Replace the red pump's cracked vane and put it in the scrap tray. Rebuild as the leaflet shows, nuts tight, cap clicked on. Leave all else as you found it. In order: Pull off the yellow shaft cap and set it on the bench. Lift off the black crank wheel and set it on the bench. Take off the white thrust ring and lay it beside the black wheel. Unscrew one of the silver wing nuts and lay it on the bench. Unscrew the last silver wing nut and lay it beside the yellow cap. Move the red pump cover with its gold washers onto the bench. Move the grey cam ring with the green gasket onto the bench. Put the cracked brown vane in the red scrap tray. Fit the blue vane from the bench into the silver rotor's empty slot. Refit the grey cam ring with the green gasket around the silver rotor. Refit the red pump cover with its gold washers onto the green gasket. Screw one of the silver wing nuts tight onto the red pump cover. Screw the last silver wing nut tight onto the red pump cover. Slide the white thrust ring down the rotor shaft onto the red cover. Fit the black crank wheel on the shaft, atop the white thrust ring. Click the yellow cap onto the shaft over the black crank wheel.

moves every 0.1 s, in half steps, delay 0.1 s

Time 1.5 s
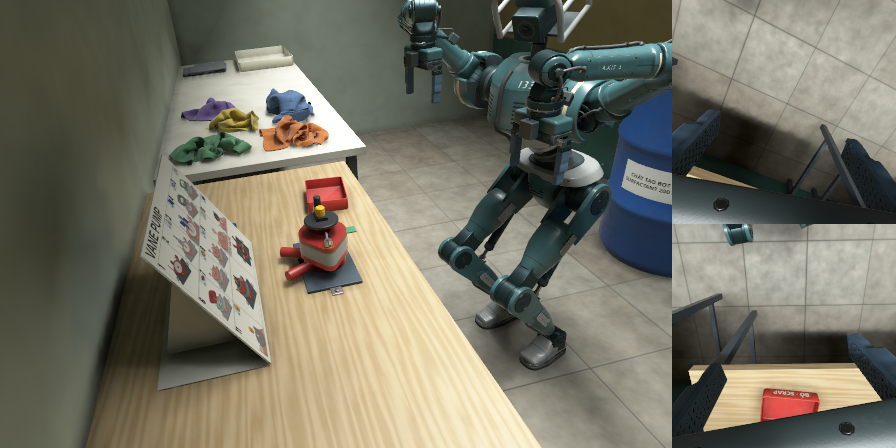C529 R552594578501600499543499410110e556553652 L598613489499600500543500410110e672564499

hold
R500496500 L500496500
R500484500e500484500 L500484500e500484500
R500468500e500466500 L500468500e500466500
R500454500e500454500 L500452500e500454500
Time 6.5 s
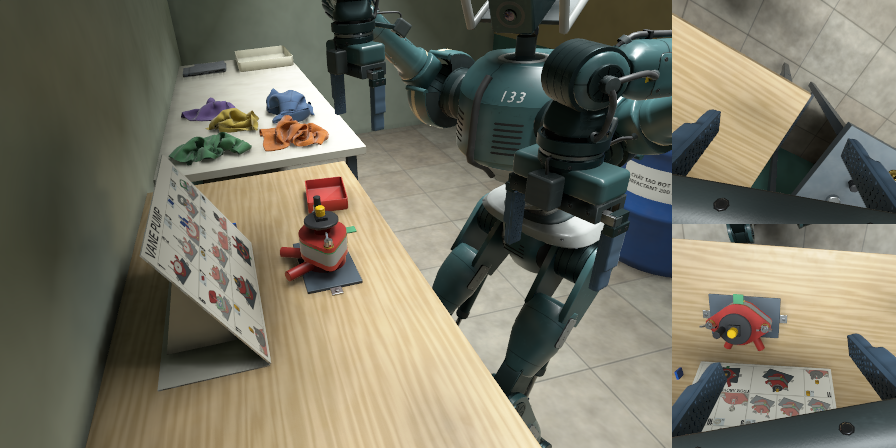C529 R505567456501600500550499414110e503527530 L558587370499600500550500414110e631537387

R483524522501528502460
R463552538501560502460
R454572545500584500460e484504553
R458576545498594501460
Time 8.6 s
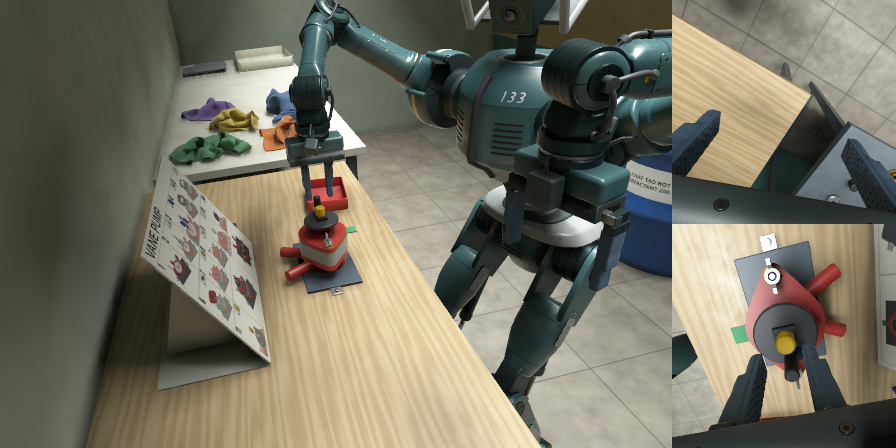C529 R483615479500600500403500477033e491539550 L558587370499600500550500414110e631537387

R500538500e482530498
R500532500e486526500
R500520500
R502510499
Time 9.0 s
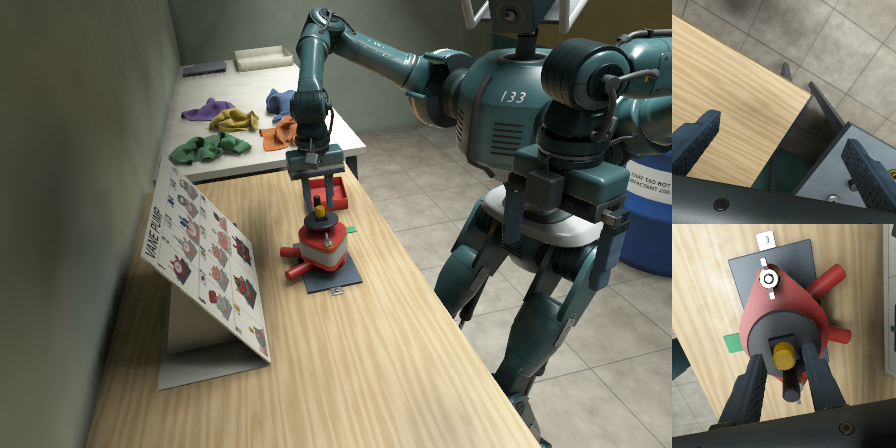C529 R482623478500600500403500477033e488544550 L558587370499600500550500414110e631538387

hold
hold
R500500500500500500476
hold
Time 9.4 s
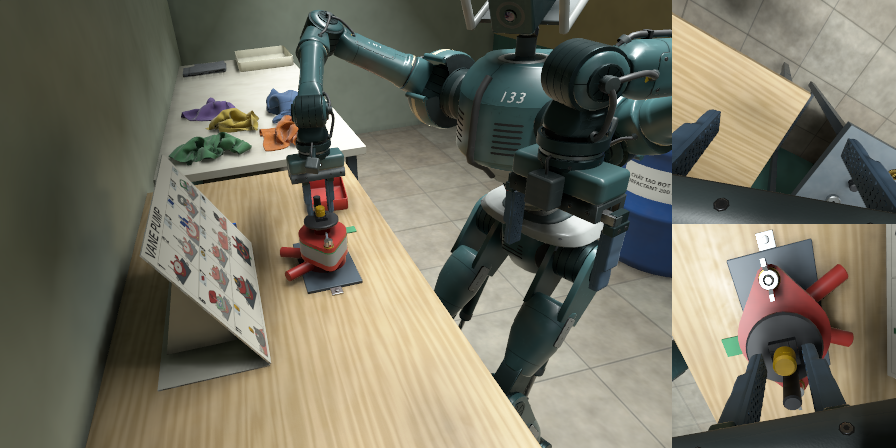C529 R482623478500600500403500477033e488544550 L558587370499600500550500414110e631537387

hold
hold
hold
hold
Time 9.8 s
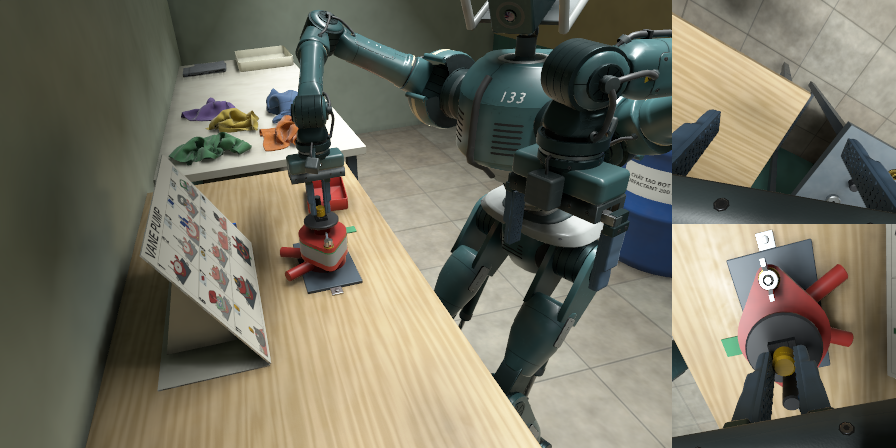C529 R482623478500600500403500477019e488544550 L558587370499600500550500414110e631537387

R500464500
R500430503
R493408515
R487430534
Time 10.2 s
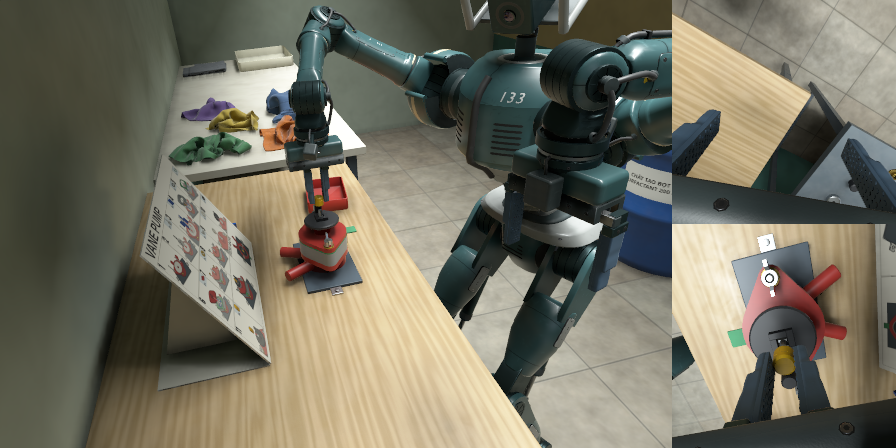C529 R482612480500600499403500477019e490541553 L558587370499600500550500414110e631537387

R473482556
R467534575
R466566580e487550571
R467576575e488558565
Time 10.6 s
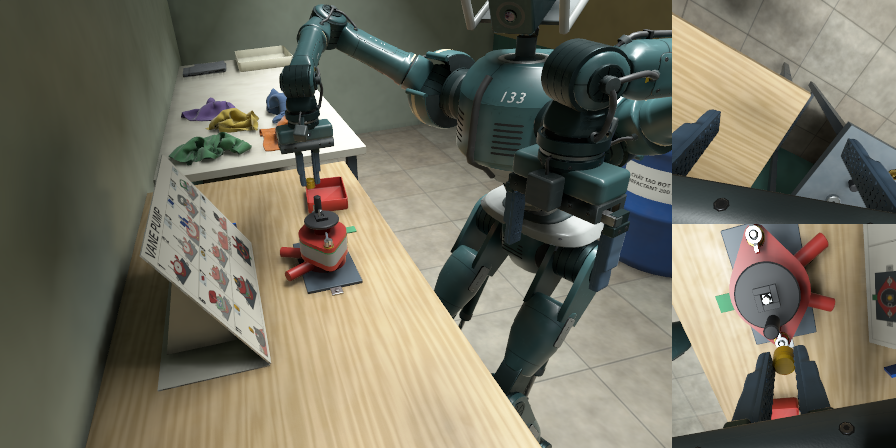C529 R476615493500600499403500477019e489545566 L558587370499600500550500414110e631537387

R471582570e490568561
R473586566e493566556
R474588560e496564547
R476592556e499562540
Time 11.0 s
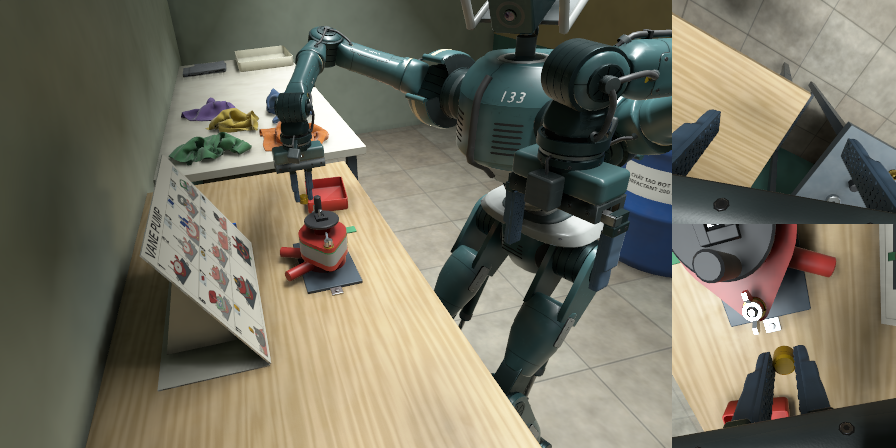C529 R470632507500600500403500477019e488559578 L558586370499600500550500414110e631537387

R481596546e499558530
R486592535e497556517
R491576521e497542510
R495554511e497528502
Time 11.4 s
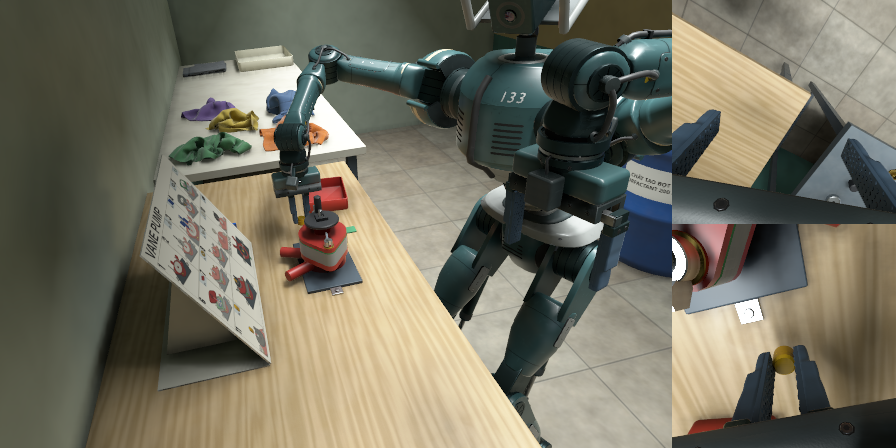C529 R466651515500600500403500477019e487570583 L558587370499600500550500414110e631538387

R500526503
R500510500
hold
hold
R500500500
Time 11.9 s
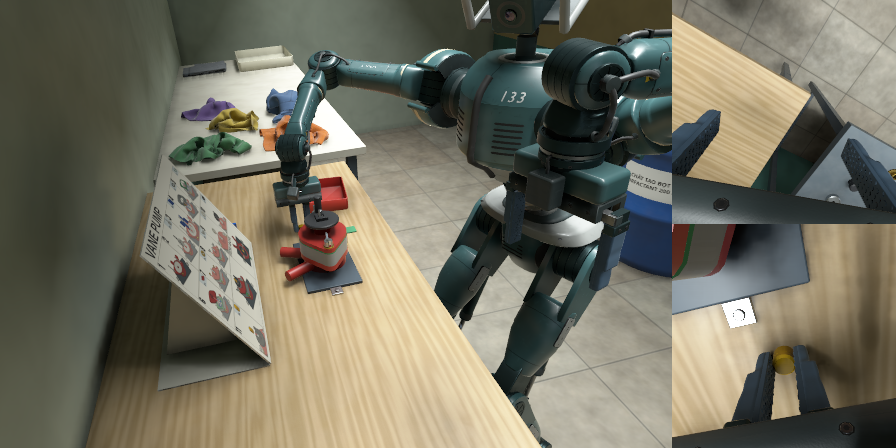C529 R466654515500600500403500477019e487572582 L558587370499600500550500414110e631537387

hold
hold
hold
R500500500500500500514
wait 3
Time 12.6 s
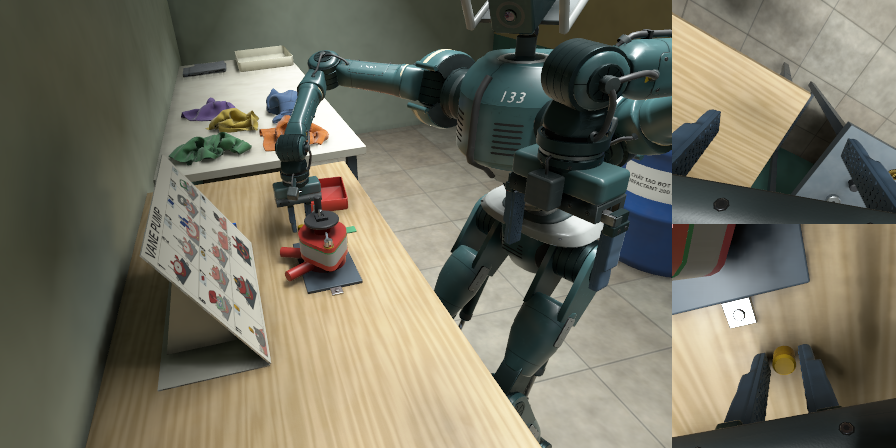C529 R466654516500600500403500477033e487572583 L558587370499600500550500414110e631537387

R500498500
R501472494
R504436488
R510412476
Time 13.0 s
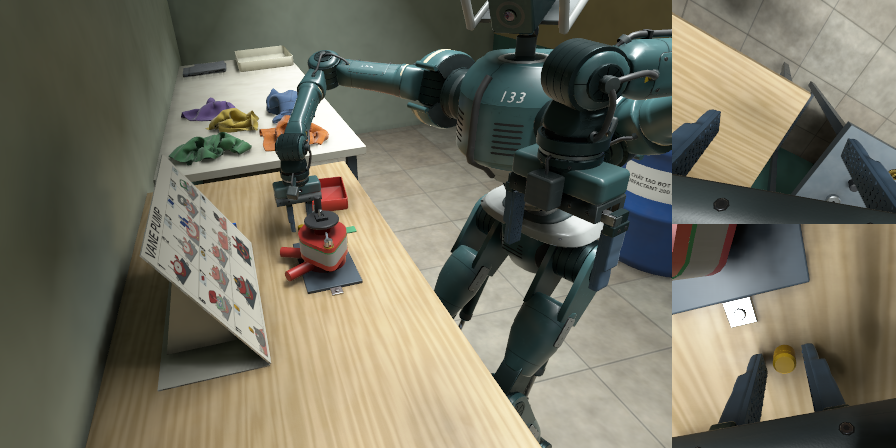C529 R466651515500600500403500477033e488570583 L558587370499600500550500414110e631537387

R517406466500498500497
R520406456e497458475
R522408452e496454466
R522412452
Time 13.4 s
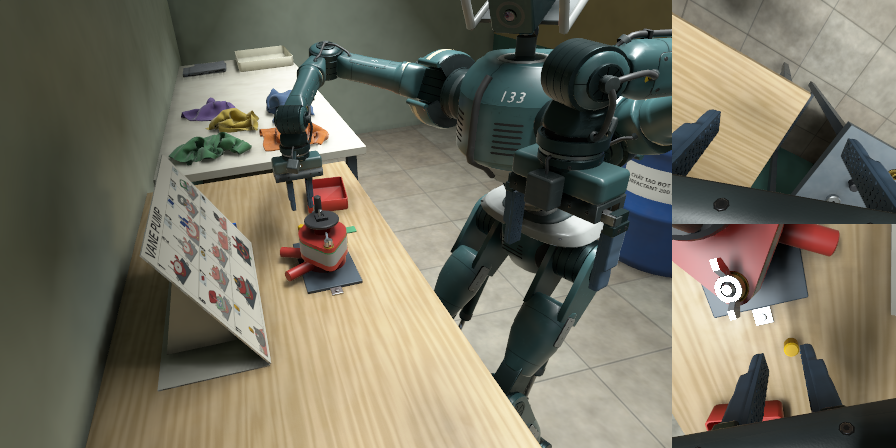C529 R470631507500600499403500476030e487562579 L558587370499600500550500414110e631537387

R523414449
R525414445
R527420441
R531444436
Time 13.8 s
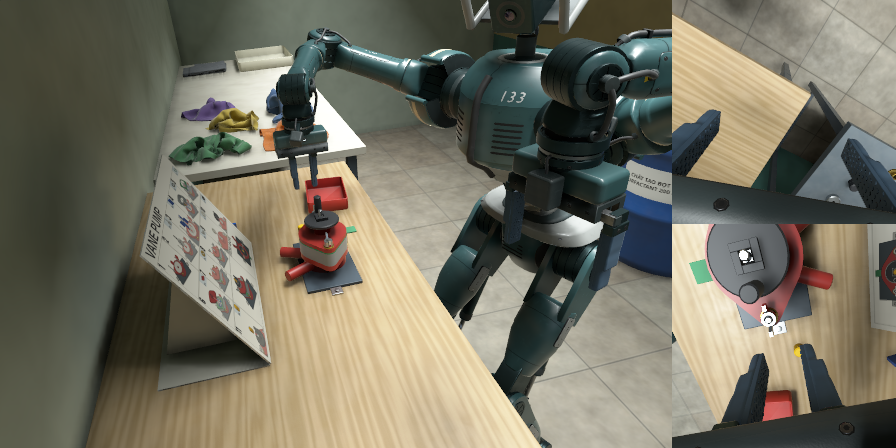C529 R475613496500600500403500476030e487554570 L558587370499600500550500414110e631537387

R531480434e496472436
R522530452
R509572479
R500584497
